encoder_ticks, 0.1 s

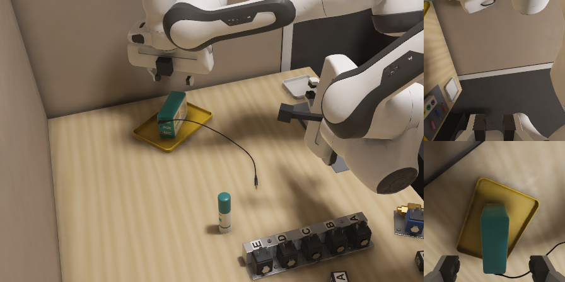R joints -120 -68 104 91 64 76 89, 732 -281 129, -2 -6 -100, -92 39 0, 70. L joints -10 9 41 142 126 65 102, 466 -33 226, 20 -98 -1, -15 -4 99, 16. Camera 755 784 818, -8 -76 -64, -99 13 -4
683,1275,3233,3079,2771,2918,3061,70,1931,2150,2520,3665,3481,2786,3204,16

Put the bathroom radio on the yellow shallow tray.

685,1292,3214,3069,2751,2943,3067,70,1931,2150,2520,3665,3481,2786,3204,16
